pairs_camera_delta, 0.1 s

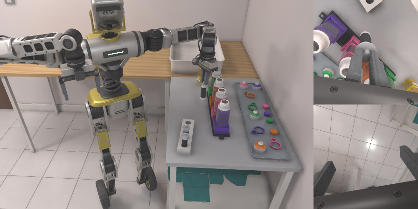R -280 -44 998, 2 81 58, 91 -25 32, 110. L 232 -114 1281, 2 82 58, -50 -49 71, 12. Base. Camera 903, -2 -81 -58

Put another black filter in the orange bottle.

R: position x=+0 y=+0 z=+0 | L: position x=+31 y=-41 z=+17 rotation rx=+0.2 ry=+0.1 rz=-0.1 grip=-5 | base forward=+0 left=+0 turn_left=+0.0
